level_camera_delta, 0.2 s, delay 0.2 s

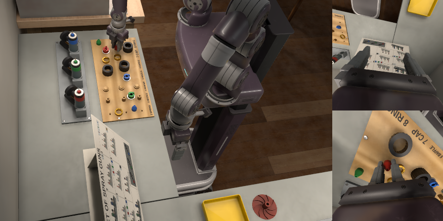R -55 1285 1223, -1 100 1, 84 1 -54, 23. L 164 957 528, 0 100 -1, 23 -1 -97, 94. Base. Camera 1315, 12 82 56, 99 -15 0

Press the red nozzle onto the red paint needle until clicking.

R493415477500514500487 L500500500500500500500 B500500500
